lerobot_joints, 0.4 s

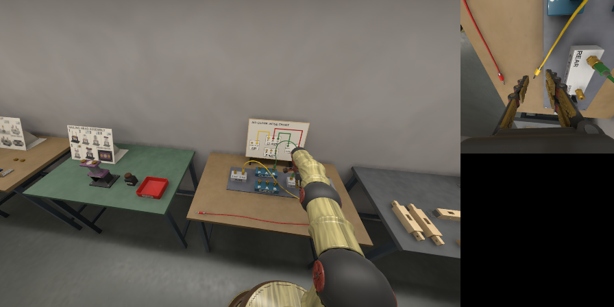R joints 13 23 72 21 -18 69 90, 676 -226 124, -14 -27 -95, 99 -10 -12, 40. Torso joints 302. Base. Camera 64 194 960, 74 4 -67, 5 -100 0
{"j1.pos": 12.6, "j2.pos": 22.8, "j3.pos": 71.9, "j4.pos": 21.5, "j5.pos": -18.2, "j6.pos": 69.1, "j7.pos": 89.6, "grip.pos": 30, "t1.pos": 301.5, "forward.pos": 0.0, "left.pos": 0.0, "turn_left.pos": 0.0}

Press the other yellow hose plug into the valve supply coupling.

{"j1.pos": 19.3, "j2.pos": 24.7, "j3.pos": 72.7, "j4.pos": 20.7, "j5.pos": -9.4, "j6.pos": 64.2, "j7.pos": 104.5, "grip.pos": 30, "t1.pos": 301.5, "forward.pos": 0.1, "left.pos": 0.1, "turn_left.pos": 0.0}
